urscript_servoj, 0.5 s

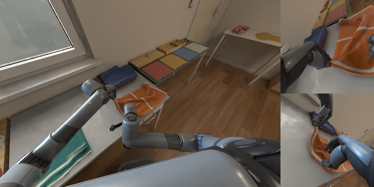R joints 14 26 -68 119 -30 -90 78, 434 -7 817, 26 -3 -96, 96 -9 27, 34, tips 17 21 123, 26 72 125, 6 72 124, -15 72 121. L joints 24 34 -38 112 28 -72 26, 565 86 841, 0 0 -100, -89 45 0, 0, tips 15 -38 125, 24 -55 126, 6 -55 125, -13 -48 121. Torso joints 621. Base. Head -12 50. Camera 125 -16 1372, 63 -13 -77, -21 -98 0
servoj([0.2411, 0.4501, -1.1860, 2.0842, -0.5159, -1.5634, 1.3594]) # right
rq_move(164) # right
set_thumb([0.017, 0.021, 0.123]) # right
set_index([0.026, 0.072, 0.125]) # right
set_middle([0.006, 0.072, 0.124]) # right
set_ring([-0.015, 0.072, 0.121]) # right
servoj([0.4196, 0.6002, -0.6553, 1.9625, 0.4869, -1.2545, 0.4488]) # left
rq_move(254) # left
set_thumb([0.015, -0.038, 0.125]) # left
set_index([0.024, -0.055, 0.126]) # left
set_middle([0.006, -0.055, 0.125]) # left
set_ring([-0.013, -0.048, 0.121]) # left
set_torso([0.621])
set_base([0.000, 0.000, 0.0000])
set_head([-0.2101, 0.8739])

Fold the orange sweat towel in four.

servoj([0.2125, 0.6452, -1.2097, 2.1088, -0.6271, -1.3306, 1.4432]) # right
rq_move(163) # right
servoj([0.4202, 0.6005, -0.6551, 1.9627, 0.4877, -1.2554, 0.4484]) # left
rq_move(255) # left
set_thumb([0.019, -0.064, 0.115]) # left
set_index([0.023, -0.039, 0.120]) # left
set_middle([0.006, -0.048, 0.122]) # left
set_base([0.000, 0.000, -0.0001])
set_head([-0.2080, 0.8721])
